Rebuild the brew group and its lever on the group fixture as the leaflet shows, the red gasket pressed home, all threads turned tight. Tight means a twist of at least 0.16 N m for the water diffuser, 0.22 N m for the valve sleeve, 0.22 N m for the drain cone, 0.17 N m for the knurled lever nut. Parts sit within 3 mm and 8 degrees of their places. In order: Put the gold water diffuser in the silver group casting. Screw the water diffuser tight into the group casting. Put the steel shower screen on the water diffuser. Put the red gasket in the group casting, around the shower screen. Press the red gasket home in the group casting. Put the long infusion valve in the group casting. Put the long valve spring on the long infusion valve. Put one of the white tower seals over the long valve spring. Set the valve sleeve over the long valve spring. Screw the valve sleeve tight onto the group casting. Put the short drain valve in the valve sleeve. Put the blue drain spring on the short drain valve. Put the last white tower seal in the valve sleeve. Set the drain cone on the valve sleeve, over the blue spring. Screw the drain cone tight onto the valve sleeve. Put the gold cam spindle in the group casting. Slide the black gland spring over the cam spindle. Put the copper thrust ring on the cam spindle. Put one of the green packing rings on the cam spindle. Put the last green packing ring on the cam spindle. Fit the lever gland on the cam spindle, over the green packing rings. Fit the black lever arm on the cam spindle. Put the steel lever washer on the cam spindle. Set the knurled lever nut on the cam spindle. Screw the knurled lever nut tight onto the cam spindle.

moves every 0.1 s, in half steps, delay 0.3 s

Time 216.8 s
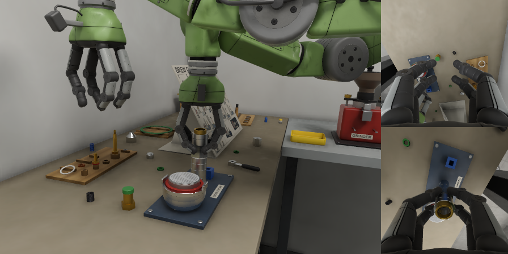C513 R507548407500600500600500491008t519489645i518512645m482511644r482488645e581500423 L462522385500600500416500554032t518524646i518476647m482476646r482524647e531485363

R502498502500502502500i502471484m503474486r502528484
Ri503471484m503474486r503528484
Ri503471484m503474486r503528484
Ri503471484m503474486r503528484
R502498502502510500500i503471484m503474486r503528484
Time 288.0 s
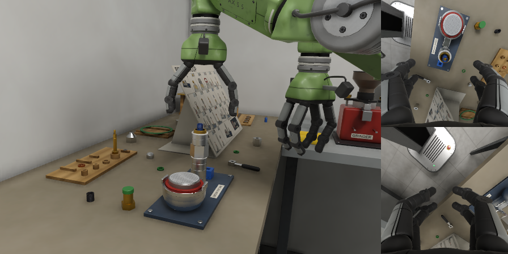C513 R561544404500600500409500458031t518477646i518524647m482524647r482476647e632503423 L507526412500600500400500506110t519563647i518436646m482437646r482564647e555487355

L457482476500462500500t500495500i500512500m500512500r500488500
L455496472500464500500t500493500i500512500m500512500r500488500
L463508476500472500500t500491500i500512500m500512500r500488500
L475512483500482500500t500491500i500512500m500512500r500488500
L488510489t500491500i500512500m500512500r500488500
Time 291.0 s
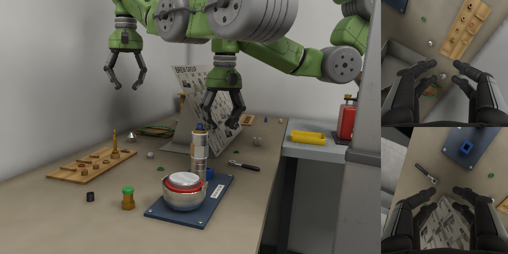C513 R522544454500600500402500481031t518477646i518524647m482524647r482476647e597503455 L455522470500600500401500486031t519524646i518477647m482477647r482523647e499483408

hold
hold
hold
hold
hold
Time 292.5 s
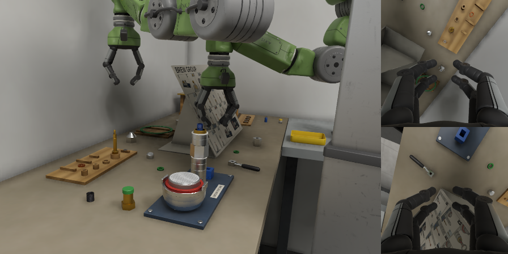C513 R519544459500600500401500483031t518477646i518524647m482524647r482476647e593503460 L452519479500600500402500480031t519524646i518477647m482477647r482523647e493482417

L501516524502462502500
L502522520502462502500
L501524516502462500500
L501524514500462500500
L501524512500462500500
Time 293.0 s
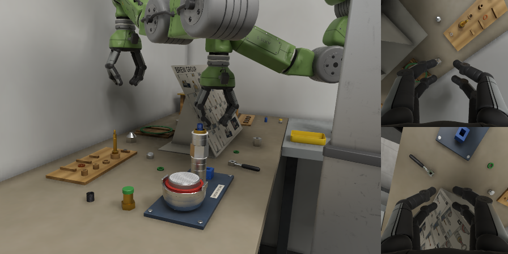C513 R519544459500600500401500483031t518477646i518524647m482524647r482476647e593503460 L452522488500600499414500448031t519524646i518477647m482477647r482523647e490483425

L501524512500462500500
L502524510502462502500
L502524510502462502500
L502524510500462500500
L502522510500462500500
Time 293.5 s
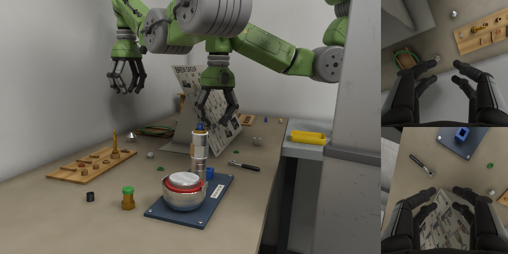C513 R519544459500600500401500483031t518477646i518524647m482524647r482476647e593503460 L451528492500600499437500422031t519524646i518477647m482477647r482523647e489488429

L502524510500462502500
L502526510502460500500
L501524512502462500500
L500524510500462500500
L502524510500462502500
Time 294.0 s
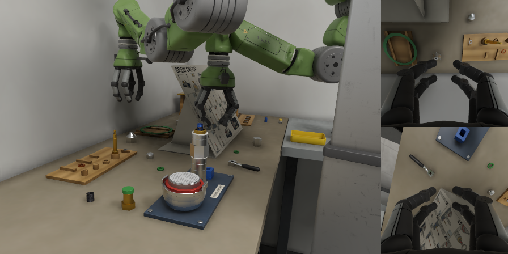C513 R519544459500600500401500483031t518477646i518524647m482524647r482476647e593503460 L452535495500600499467499406031t519524646i518477647m482477647r482523647e489493431

L502524510500462502500
L502526510502462500500
L500528510502462500500
L500532510500460500500
L501534512500460502500
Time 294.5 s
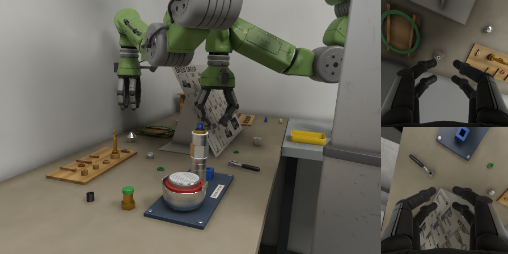C513 R519544459500600500401500483031t518477646i518524647m482524647r482476647e593503460 L452542498500600499500499400031t519524646i518477647m482477647r482523647e488496433

L501536512502462502500
L502540510502464500500
L503542503500472500500
L500536502500482502500
L502522498
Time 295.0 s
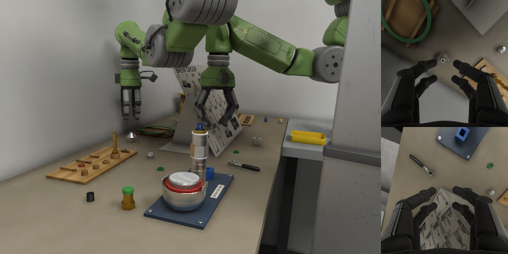C513 R519544459500600500401500483031t518477646i518524647m482524647r482476647e593503460 L452550502500600499531499405031t519524646i518477647m482477647r482523647e488496434

L500506498502498500500
L502500498
hold
L502500498500498500500e500510500
L502508498500492500500
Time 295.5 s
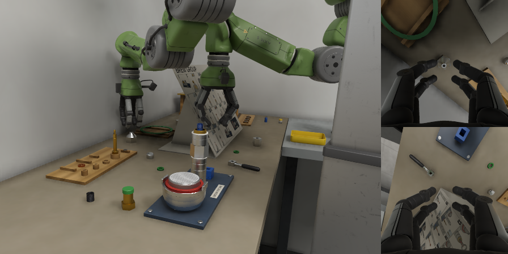C513 R519544459500600500401500483031t518477646i518524647m482524647r482476647e593503460 L452558502500600499545499411031t519524646i518477647m482477647r482523647e488497435

L502518500500486500500
L502526500502478502500
L502536498500472502500
L502538498500480500500
L502530498502490500500
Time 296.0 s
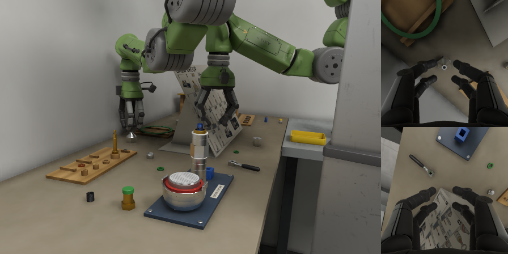C513 R519544459500600500401500483031t518477646i518524647m482524647r482476647e593504460 L452560503500600499551499414031t519524646i518477647m482477647r482523647e488498435

L502524498
L502518498
L500508498
hold
hold
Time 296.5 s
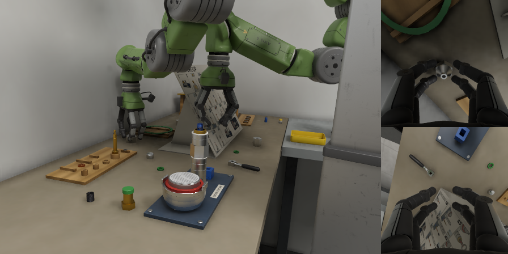C513 R519544459500600500401500483031t518477646i518524647m482524647r482476647e593504460 L452568503500600500561500421031t519524646i518477647m482477647r482523647e488499435

hold
Lt500487500i500512500m500512500r500488500
hold
hold
Lt500495500i500506499m500509499r500493499
L502500498t499494499i500509498m500512497r500490498
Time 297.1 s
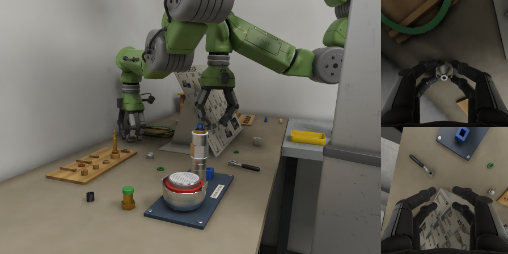C513 R519544459500600500401500483031t518477646i518524647m482524647r482476647e593504460 L452569503500600500561500421019t519517647i518482647m482482647r482518647e488499435

Lt499492498i500511497m500515496r500487496
Lt499491497i500513496m500517494r500485495
Lt499490495i500515494m500518492r500484493
Lt499489494i500516492m500519490r500483491
hold
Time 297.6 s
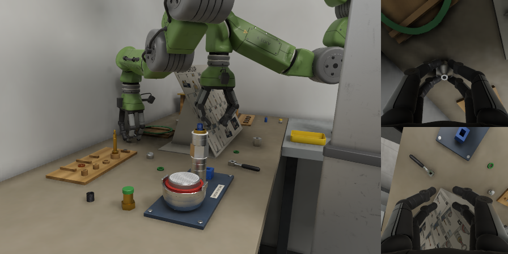C513 R519544459500600500401500483031t518477646i518524647m482524647r482476647e593504460 L452569503500600500561500421010t519513648i518486648m482486648r482514648e488499435

hold
hold
L502492498
L502486498
L500480498
L500478498
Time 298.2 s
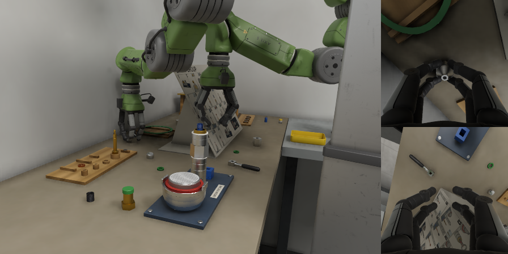C513 R519544459500600500401500483031t518477646i518524647m482524647r482476647e593504460 L452569503500600500561500421009t519513647i518488647m482488647r482513647e488499435

L500476498
L502478498
L502484498
hold
hold
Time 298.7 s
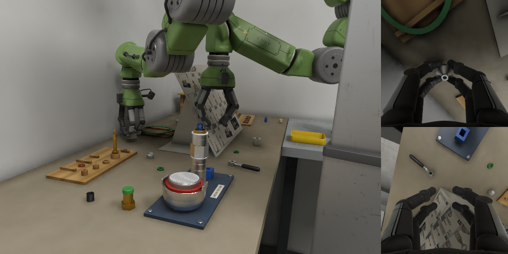C513 R519544459500600500401500483031t518477646i518524647m482524647r482476647e593504460 L452565503500600500561500421009t519513647i518488647m482488647r482513647e488499434

hold
L500484498
L499464496
L498438490500496500500
L500420482500490500500
L500410469500482500500
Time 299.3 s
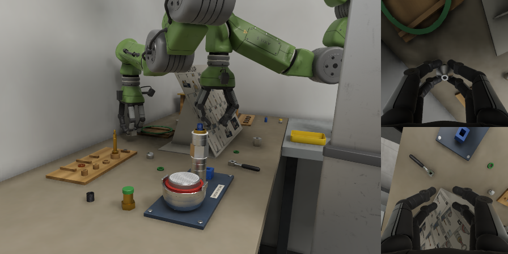C513 R519544459500600500401500483031t518477646i518524647m482524647r482476647e593504460 L452563503500600500561500421009t519513647i518488647m482488647r482513647e489499434

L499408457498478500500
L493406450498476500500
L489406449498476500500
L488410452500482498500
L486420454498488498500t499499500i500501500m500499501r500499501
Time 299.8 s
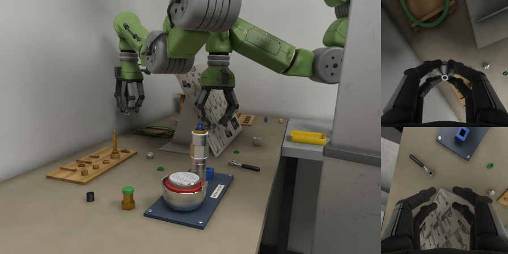C513 R519544459500600500401500483031t518477646i518524647m482524647r482476647e593504460 L452542496500600500571501429009t519513647i518488647m482488647r482513646e489500431

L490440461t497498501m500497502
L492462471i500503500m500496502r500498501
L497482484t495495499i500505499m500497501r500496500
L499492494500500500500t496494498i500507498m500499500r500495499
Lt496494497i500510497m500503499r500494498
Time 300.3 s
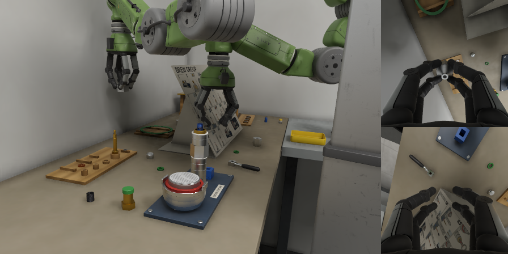C513 R519544459500600500401500483031t518477646i518524647m482524647r482476647e593504460 L449523485500600500578500438010t519513648i518486647m482488647r482513647e488489426

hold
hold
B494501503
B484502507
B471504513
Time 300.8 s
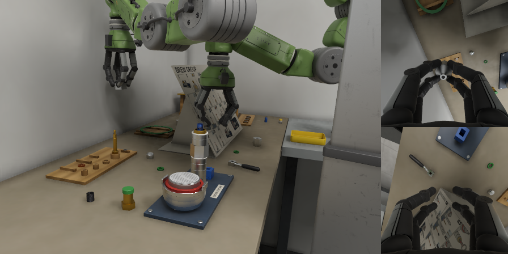C513 R519544459500600500401500483031t518477646i518524647m482524647r482476647e593504460 L448521484500600500578500438009t517512647i518486648m482485648r482511648e488487424

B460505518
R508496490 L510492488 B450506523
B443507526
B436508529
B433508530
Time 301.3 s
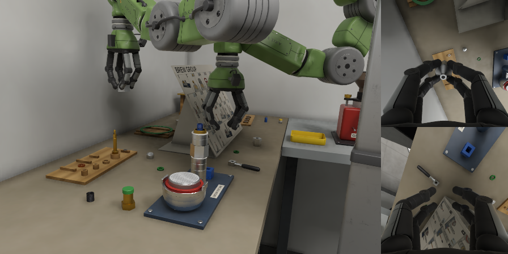C513 R526544449500600500402500479031t518477646i518524647m482524647r482476647e600504454 L454522472500600500581500441009t517512647i518486648m482485648r482511648e495487415

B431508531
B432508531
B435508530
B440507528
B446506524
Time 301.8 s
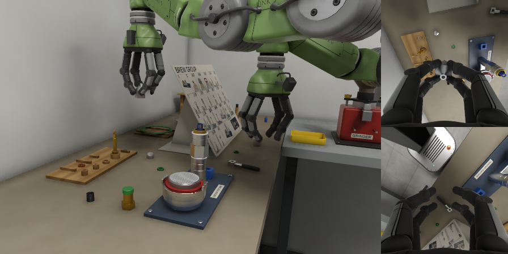C513 R548544422500600500405500469031t518477646i518524647m482524647r482476647e619504436 L474522437500600500587500450009t517512647i518486648m482485648r482511648e520487387

B455505520
B466504516
B478503511
B489502505
hold
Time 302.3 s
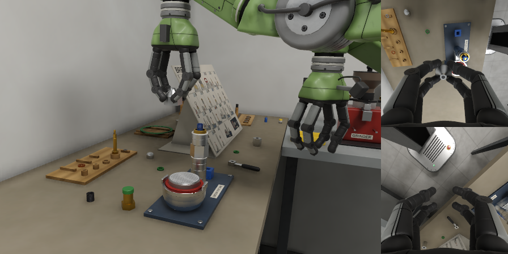C513 R567544404500600500408500461031t518477646i518524647m482524647r482476647e638504421 L493521412500600500590500457009t517512647i518486648m482485648r482511648e544487363

hold
hold
hold
hold
hold
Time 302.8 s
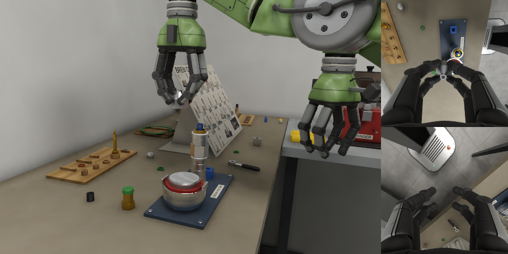C513 R571544400500600500409500459031t518477646i518524647m482524647r482476647e643504419 L496522407500600500591500459009t517512647i518486648m482485648r482511648e549487359

hold
hold
hold
L510492498500494500500
L524486499500488502500
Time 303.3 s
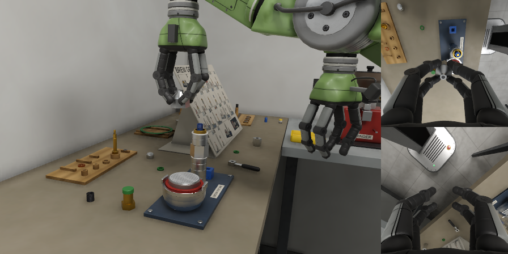C513 R572544400500600500409500459031t518477646i518524647m482524647r482476647e643504419 L497521407500600500591500459009t517512647i518486648m482485648r482511648e550487358

L538486497498478504500
L546496498498470506500
L546514500498466506500
L536530503498466504500e526522495
L520536503498478502500
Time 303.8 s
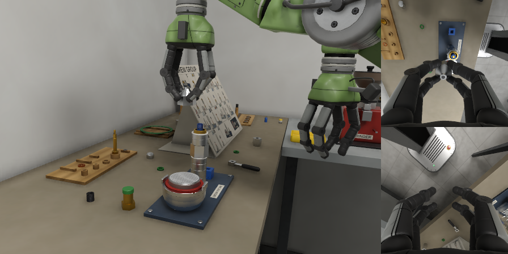C513 R571544400500600500409500459031t518477646i518524647m482524647r482476647e643504419 L501520407498600499595501470009t517512647i518486648m482485648r482511648e553486357

L508532500498490500500
L502518498
L502504498
hold
hold
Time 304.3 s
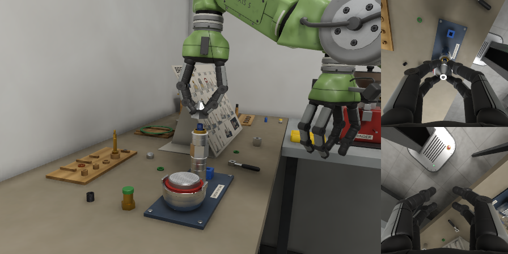C513 R571544400500600500409500459031t518477646i518524647m482524647r482476647e643504419 L507527407496600496599504489009t517512647i518486648m482485648r482511648e559491356

hold
hold
hold
L500504498
L502510498
L502512498
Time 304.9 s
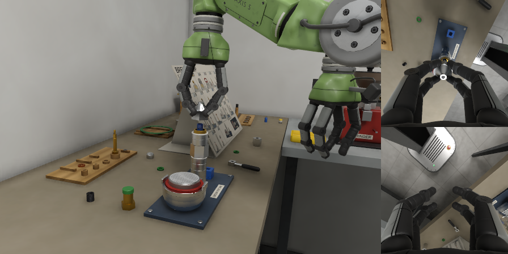C513 R571544400500600500409500459031t518477646i518524647m482524647r482476647e643504419 L507527407496600497599504489009t517512647i518486648m482485648r482511648e559491356

L502512498
L502510498
L502510498
L502514498
L502514498
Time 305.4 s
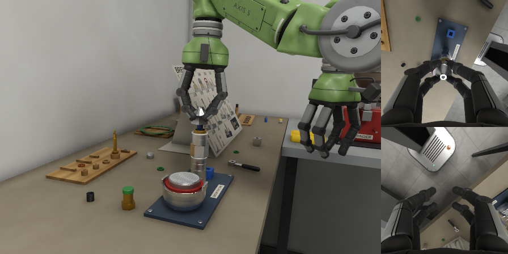C513 R571544400500600500409500459031t518477646i518524647m482524647r482476647e643504419 L507530407496600496599503489009t517512647i518486648m482485648r482511648e559493356

L502514498
L500510498
L502510498500498500500
hold
L502508498500500500500
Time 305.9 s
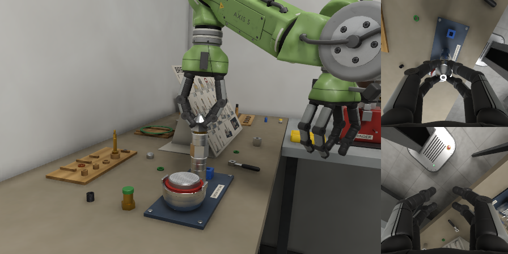C513 R571544400500600500409500459031t518477646i518524647m482524647r482476647e643504419 L507533407496600497599504489009t517511647i518486648m482485648r482511648e559496356

Lt502500499i500504497m500507497r500501498
Lt503500499i500506496
Lt503500499i500508494r500501497
L500502500502500496500i500511495r500499498
L500496500506504492500t499496499i500512496m500505498r500496499
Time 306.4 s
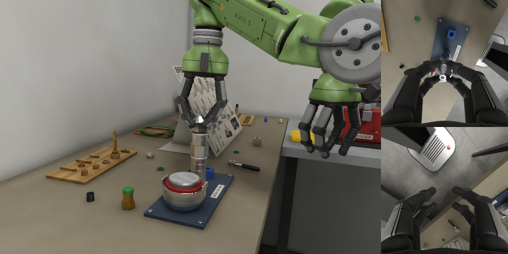C513 R571544400500600500409500459031t518477646i518524647m482524647r482476647e643504419 L507534407495600497599504489009t518512647i518486648m482485648r482511647e559497356

L502496500506522492500t496494500i500512498r500492501
L504496500502544496500
L504498498500574500500t497497499i500500501r500493500
L502500498500598500500t497495497m500506498r500491499
L502500498500608500500t497494495i500502499r500489497
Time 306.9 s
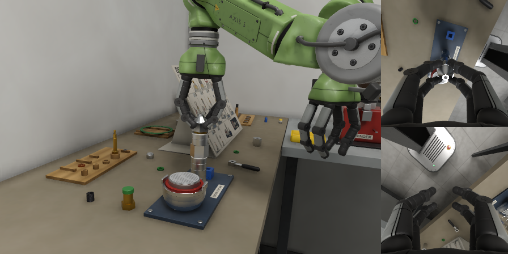C513 R571544400500600500409500459031t518477646i518524647m482524647r482476647e643504419 L507534408499600500599501483008t520513647i518489646m482489646r482515647e558497355

L500500498500610500500t497493494i500504497r500488495
L500500500500612500500t497492494i500506496r500487493
L500500500500612500500t498491495i500508496m500507497r500487492
L500500500500610500500
L500500500500610498500
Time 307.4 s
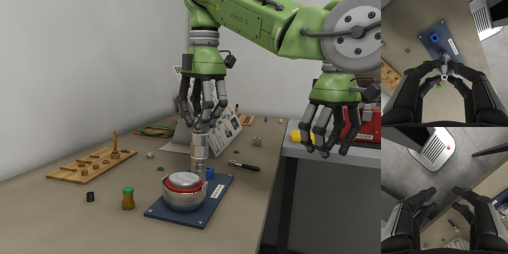C513 R571544400500600500409500459031t518477646i518524647m482524647r482476647e643504419 L507534408500600500555500416010t518513646i518486647m482487647r482512648e559493354

L500498500500610498500
L500500500500612500500
L500500500500610500500
L500500500500610500500
L500500500500610500500
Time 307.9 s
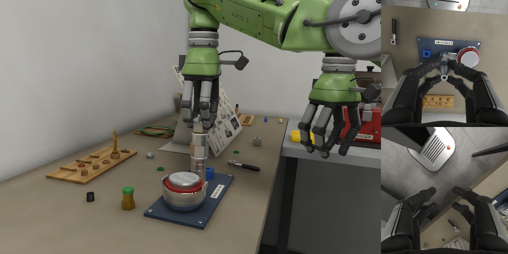C513 R571544400500600500409500459031t518477646i518524647m482524647r482476647e643504419 L507534407500600500461500408010t518512645i518487646m482487646r482512646e559489354

L502500500500612500500
L502500500500612502500
L502500500500610502500
L502500500500610502500
L502500500500612500500
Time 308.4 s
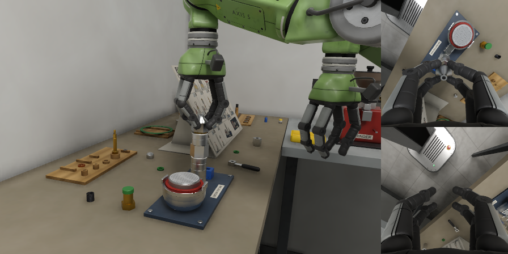C513 R571544400500600500409500459031t518477646i518524647m482524647r482476647e643504419 L507535408501600500402501482010t518512645i518486646m482486646r482511645e559484353

L502502500500612500500
L502502498500610502500
L502502498500610502500e502500498
L502502498500612500500e500508500
L500502498500612500500
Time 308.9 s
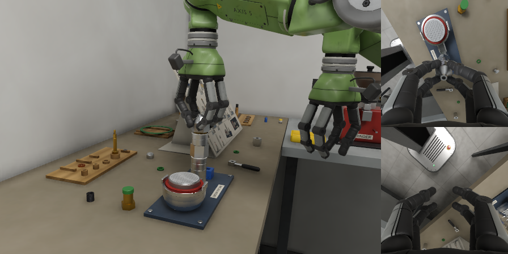C513 R571544400500600500409500459031t518477646i518524647m482524647r482476647e643504419 L507535408501600500431501572009t518512645i518486646m482486646r482511645e560480353

Re500498500 L500502498502610500500e502506498
L500502498502610500500
L500502498500604500500
L500502498500568502500
hold
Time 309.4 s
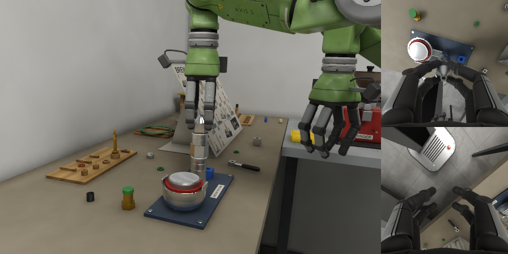C513 R571544400500600500409500459031t518477646i518524647m482524647r482476647e643504419 L507535408500600499522500598009t518511645i518486646m482486646r482511645e560479353

L498502498502504500500
hold
hold
L498504498t500500501i500502500m500506498r500500501
Li500501500m500502499
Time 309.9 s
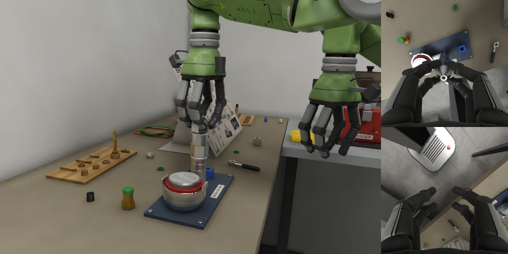C513 R571544400500600500409500459031t518477646i518524647m482524647r482476647e643504419 L507535408500600500566500575009t518511645i518486646m482486646r482511645e561478353

L498504498500496500500t500500499i500499500m500499500r500500499
Lt499500499m500498500r500500499
Lt499501499i500498500m500497500r500501499
L500502498500494500500t499502500i500497500m500497500r500502500
L500502498500476500500t500507500i500493500m500494500r500507500
L500500498500452500500t500510501i500491500m500492500r500510501
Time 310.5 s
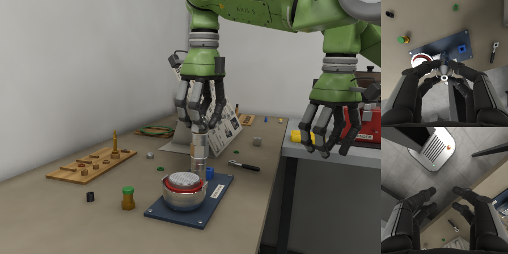C513 R571544400500600500409500459031t518477646i518524647m482524647r482476647e643504419 L507535408500600500565500576012t519513645i518485646m482485646r482513645e560478353

L500498498500422502500t500511501i500492500r500511501
L500498498500400502500t500504501i500497500m500497500r500509501
L502498500500390500500t500500501m500500501r500503501
L502498500500390500500r500499501
L502498498500390500500i500501500r500497500
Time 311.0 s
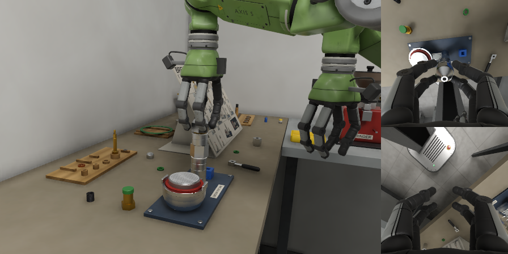C513 R571544400500600500409500459031t518477646i518524647m482524647r482476647e643504419 L507535408500600500539500592031t518523646i518476646m482477646r482522646e560480353

L502500498500388500500
L502498498500388500500
L502498498500388500500
L500498498500388500500
L500500498500388500500
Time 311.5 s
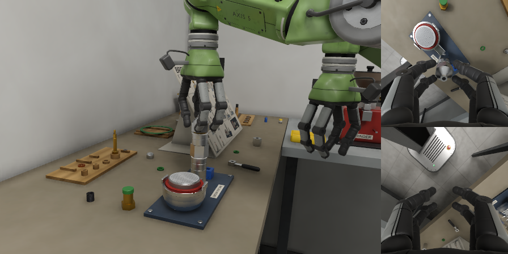C513 R571544400500600500409500459031t518477646i518524647m482524647r482476647e643504419 L507535408500600500445500583031t518523647i518476646m482477647r482524647e560486353

L502498498500388500500
L502498498500388500500
L502498500500390500500
L502498498500390500500
L502498498500388500500
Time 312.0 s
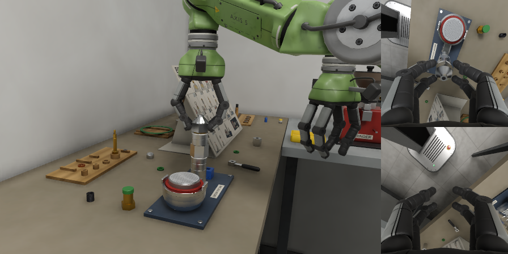C513 R571544400500600500409500459031t518477646i518524647m482524647r482476647e643504419 L507535408500600500400500499031t518523647i518476646m482477647r482524647e559491354

L500498498500388500500e498502502
L500500498500390500500e500494500
L502500498500390500500
L502500498500388500500e500504504
L502496500500396500500e500500504
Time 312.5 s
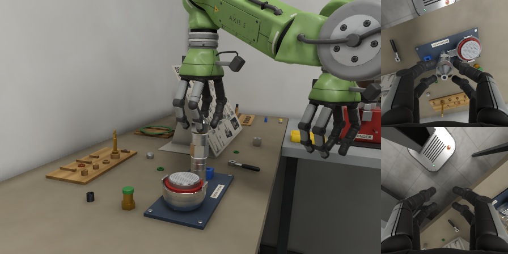C513 R571544400500600500409500459031t518477646i518524647m482524647r482476647e643504419 L507535408500600500446500416031t518523647i518476646m482477647r482524647e558495355

L502498498500432500500
L502500498500472500500
hold
hold
Lt500497500i500502500m500503500r500497500
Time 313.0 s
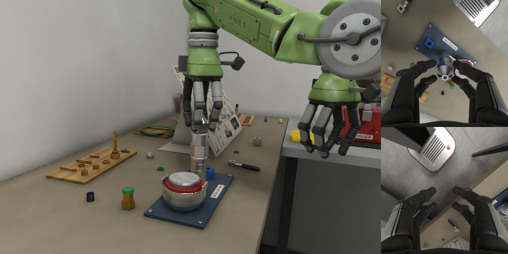C513 R571544400500600500409500459031t518477646i518524647m482524647r482476647e643504419 L507535408500600500530500405031t518523647i518476646m482477647r482524647e558496355

Lt500492500i500508500m500506500r500492500
Lt500495500i500510500r500490500
Lt500495500i500504500m500506500r500495500
Lt500501500i500505500m500506500r500496500
Lt500493498i500508497m500509497r500492497
Lt500488495i500516493m500516493r500483493
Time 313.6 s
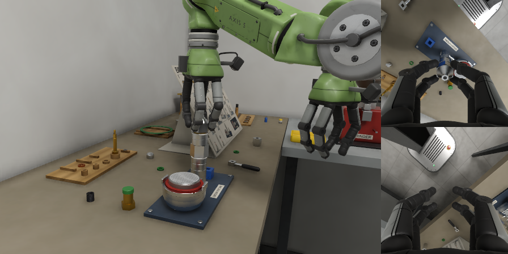C513 R571544400500600500409500459031t518477646i518524647m482524647r482476647e643503419 L507535408500600500532500405020t518518647i518482646m482481647r482517647e558496355

Lt500483493i500521490m500520490r500478489
L502496498500504500500t500486494m500517491r500480490
L502496498500522500500t500486494i500521491m500518492r500480491
L502496500502544500500m500518491r500480491
L502496498502572500500i500520491
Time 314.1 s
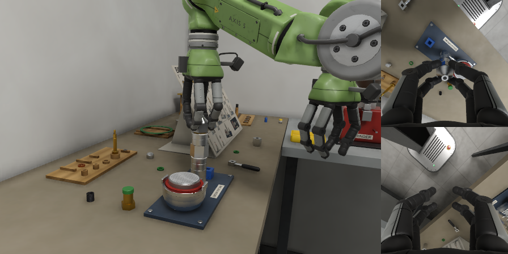C513 R571544400500600500409500459031t518477646i518524647m482524647r482476647e643504419 L507535408500600500532500405011t519514646i518487645m482489645r482512645e558496355

L502496498500594500500
L502496498500606502500t499486494i500521490m500519491r500478490
L502496498500608502500t499484492i500524487m500522488r500476487
L500496498500608500500t499482491i500527485m500525486r500473485
L500496498500608500500i500528485r500472485
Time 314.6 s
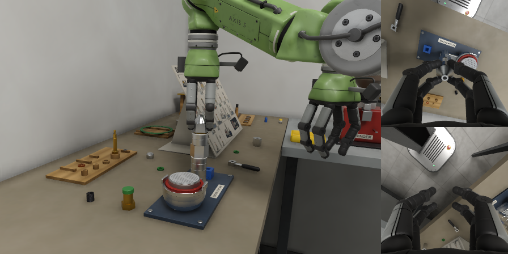C513 R571544400500600500409500459031t518477646i518524647m482524647r482476647e643503419 L507535408501600501495501400009t520512645i518487645m482490645r482512645e558494354

L500496498500608500500i500527485r500473485
L500496498500606500500i500527486m500524487r500474486
L500496498500606500500t498485493i500526487m500523488r500475487
L500496498500608500500
L500496498500608502500t498486493i500524488m500521489r500477488
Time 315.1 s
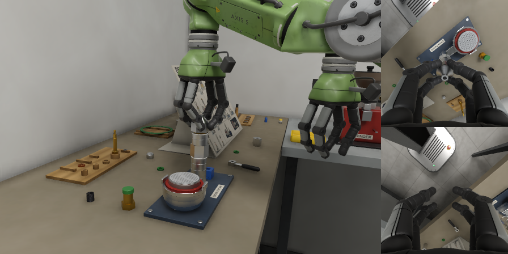C513 R571544400500600500409500459031t518477646i518524647m482524647r482476647e643503419 L507535408501600500410500456008t520511645i518487645m482490645r482511645e559489354

L498496498502608502500i500523488m500520489
L498496498502608500500t498487494i500522489m500519490r500479489
L498496498500608500500r500479490
L498496498500608502500t498488494i500522490r500480490
L498496498500608502500i500521490m500519491
